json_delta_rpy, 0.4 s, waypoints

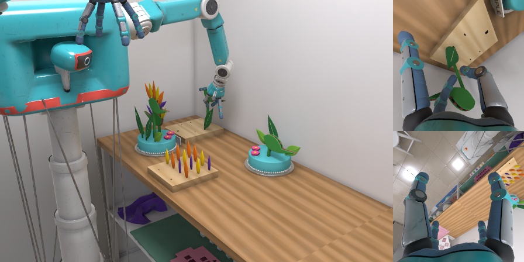R 418 21 604, 0 0 -100, 0 100 0, 126, tips 0 -73 123, 72 0 123, 0 72 123, -72 0 123. L -143 713 165, -46 0 -89, 0 -100 0, 13, tips 0 13 123, 91 0 113, 0 -13 123, -96 0 108. Base. Camera 1276 -335 738, -77 52 -37, 57 82 -1

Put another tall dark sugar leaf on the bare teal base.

{"right": {"position": {"x": 0.3, "y": -0.1, "z": -0.1}, "thumb": {"thumb_x": 0.0, "thumb_y": 0.1, "thumb_z": 0.0}}, "left": {"position": {"x": -0.1, "y": 0.1, "z": -7.8}, "index": {"index_x": 4.5, "index_y": 0.0, "index_z": -4.4}, "middle": {"middle_x": 0.0, "middle_y": -0.1, "middle_z": 0.0}, "ring": {"ring_x": 0.4, "ring_y": 0.0, "ring_z": 0.8}}, "base": {"forward": -0.2, "left": 0.0, "turn_left": 0.0}}
